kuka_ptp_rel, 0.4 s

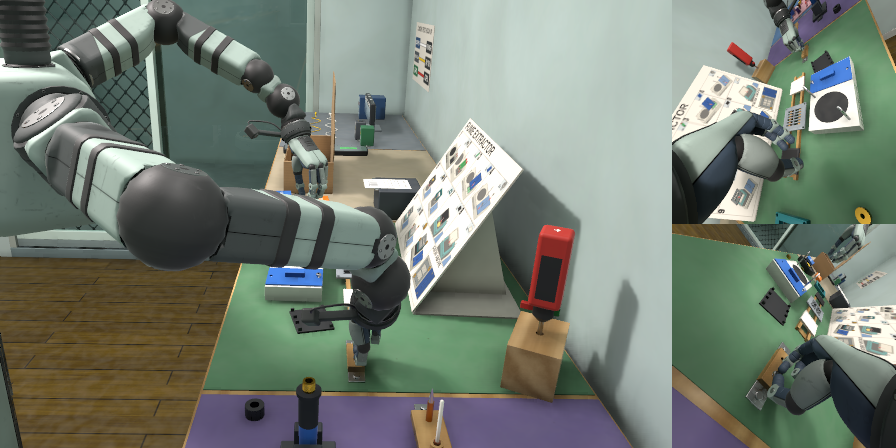R joints 122 87 41 100 47 -25 -132, 395 -394 15, 0 0 -100, 50 86 0, 0, tips 15 29 91, 16 45 92, 5 36 58, -8 34 53. L joints 120 18 44 89 12 -28 -79, 528 11 126, 0 0 -100, -20 98 0, 20, tips 12 -23 105, 20 -55 106, 5 -56 105, -9 -34 56. Torso joints 712. Base. Camera -9 -966 495, 49 79 -36, 85 -52 3

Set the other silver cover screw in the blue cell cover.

R: PTP_REL {A1 2.45, A2 0.54, A3 1.87, A4 5.99, A5 2.40, A6 2.54, A7 5.41}
R: SET_middle({middle_x 0.1, middle_y 0.1, middle_z -3.1})
R: SET_ring({ring_x 0.0, ring_y 0.1, ring_z -3.0})
